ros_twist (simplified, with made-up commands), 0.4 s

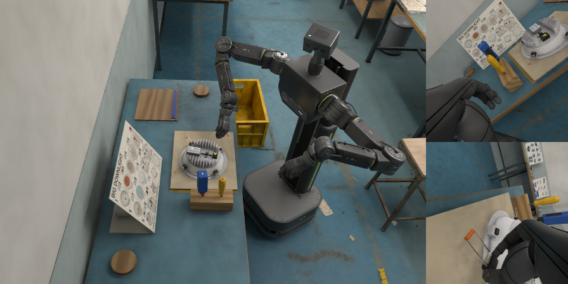R 461 -146 49, 45 -15 -88, 30 95 0, 10, tips 12 22 104, 13 51 105, 5 38 53, -8 36 47, -18 35 42. L 418 329 229, 0 0 -100, -91 42 1, 53, tips 13 -7 104, 20 -72 105, 5 -72 105, -9 -34 55, -18 -32 50. Base. Camera 1214 919 1410, -38 -56 -74, -86 51 5

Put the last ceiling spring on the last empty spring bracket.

right_twist: {linear: {x: 0.048, y: 0.124, z: 0.002}, angular: {x: 0.00, y: 0.01, z: 0.68}}
right_gripper: {position: 0.000}
right_thumb: {thumb_x: 0.000, thumb_y: 0.000, thumb_z: 0.000}
right_index: {index_x: 0.000, index_y: 0.000, index_z: 0.000}
right_middle: {middle_x: 0.000, middle_y: 0.000, middle_z: 0.000}
right_ring: {ring_x: 0.000, ring_y: 0.000, ring_z: 0.000}
right_little: {little_x: 0.000, little_y: 0.000, little_z: 0.000}
left_twist: {linear: {x: 0.000, y: 0.002, z: -0.001}, angular: {x: 0.00, y: 0.00, z: 0.00}}
left_gripper: {position: 0.053}
left_thumb: {thumb_x: 0.000, thumb_y: 0.000, thumb_z: 0.000}
left_index: {index_x: 0.000, index_y: 0.000, index_z: 0.000}
left_middle: {middle_x: 0.000, middle_y: 0.000, middle_z: 0.000}
left_ring: {ring_x: 0.000, ring_y: 0.000, ring_z: 0.000}
left_little: {little_x: 0.000, little_y: 0.000, little_z: 0.000}
cmd_vel: {linear: {x: 0.000, y: 0.000}, angular: {z: 0.000}}
